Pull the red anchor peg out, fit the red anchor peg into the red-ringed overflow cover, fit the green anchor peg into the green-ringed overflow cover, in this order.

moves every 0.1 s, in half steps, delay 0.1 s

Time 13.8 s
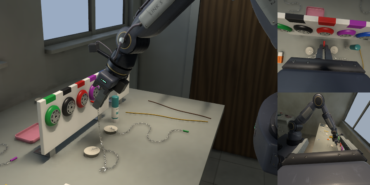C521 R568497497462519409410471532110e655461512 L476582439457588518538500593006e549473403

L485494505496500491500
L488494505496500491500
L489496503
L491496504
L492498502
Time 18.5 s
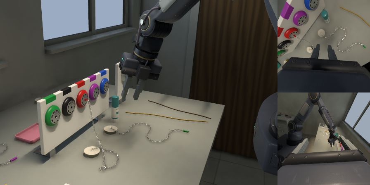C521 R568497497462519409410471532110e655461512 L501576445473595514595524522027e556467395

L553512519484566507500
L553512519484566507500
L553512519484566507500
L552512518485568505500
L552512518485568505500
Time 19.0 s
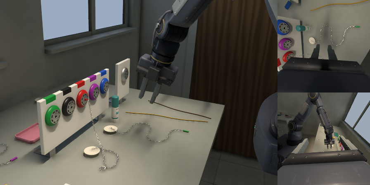C521 R568497497462519409410471532110e655461512 L514579450476596515588528462027e557467395

L552514518484566504500
L552516518485566503500
L553518517484568500500
L549520515482568499500
L549522515483566497500
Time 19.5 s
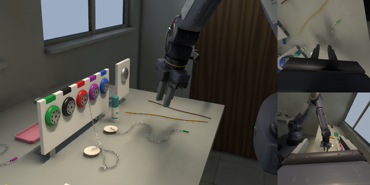C521 R568497497462519409410471532110e655461512 L527584455483597514549521415027e554468396

L548524514484566495500
L546528513483566493500
L542532511484566491500
L541538510484564488500
L539546509485564487500
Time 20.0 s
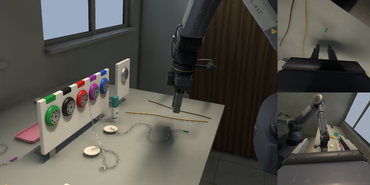C521 R568497497462519409410471532110e655461512 L538591459495600506493506400027e547475401

L530554508489548487500
L525562505494530490500
L515552502498514496500
L507536500
L503514499500500500500
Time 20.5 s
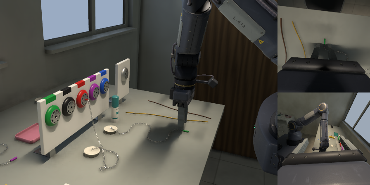C521 R568497497462519409410471532110e655461512 L544605460503600499463500407027e538486409

L501504498
hold
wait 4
L501500498500500500490
L499504497500498500500
L499506495500496500500
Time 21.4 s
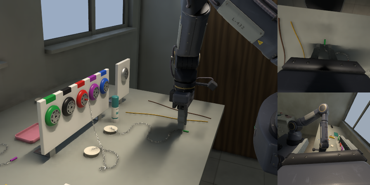C521 R568497497462519409410471532110e655461512 L544606460504600499463500407027e538488411

L499508495502496501500
L499508495
L499510497500498500500
L501510498
L503510499
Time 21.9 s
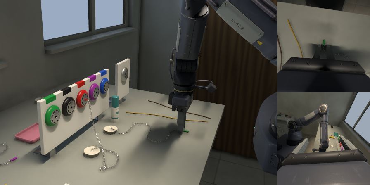C521 R568497497462519409410471532110e655461512 L544609460504600499466500406017e537489411

L501508498
L501508498
L501498498
hold
hold
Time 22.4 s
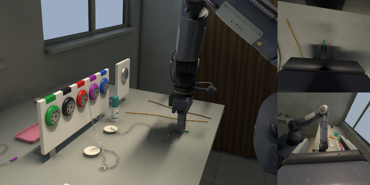C521 R568497497462519409410471532110e655461512 L544610460503600499466500406017e537489412

L501500498
hold
hold
L501498498500500500483
L500500500499500502500
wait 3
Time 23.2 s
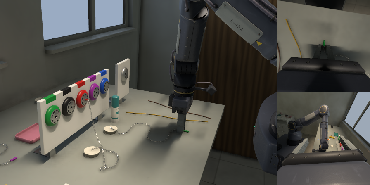C521 R568497497462519409410471532110e655461512 L544610460503600498466500406011e537489413

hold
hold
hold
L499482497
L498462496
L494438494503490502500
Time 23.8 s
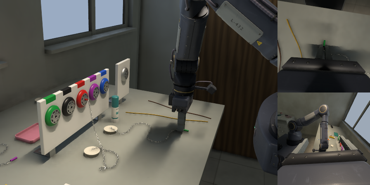C521 R568497497462519409410471532110e655461512 L544608460503600499466500406006e537489412

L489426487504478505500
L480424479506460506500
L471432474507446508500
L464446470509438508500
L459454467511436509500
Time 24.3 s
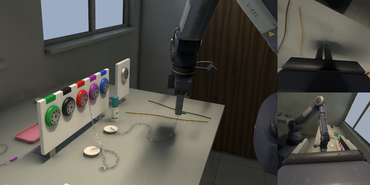C521 R568497497462519409410471532110e655461512 L539591456497600504496503400006e545477400

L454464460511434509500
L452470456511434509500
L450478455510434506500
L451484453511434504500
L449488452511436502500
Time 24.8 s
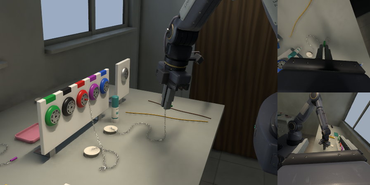C521 R568497497462519409410471532110e655461512 L526583446487599509551514415006e553469391

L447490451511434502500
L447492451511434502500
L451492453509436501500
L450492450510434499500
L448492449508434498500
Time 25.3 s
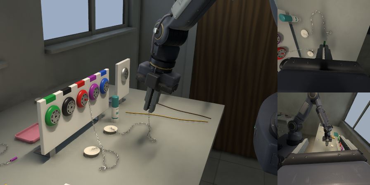C521 R568497497462519409410471532110e655461512 L513581434481598509589521459006e556467386

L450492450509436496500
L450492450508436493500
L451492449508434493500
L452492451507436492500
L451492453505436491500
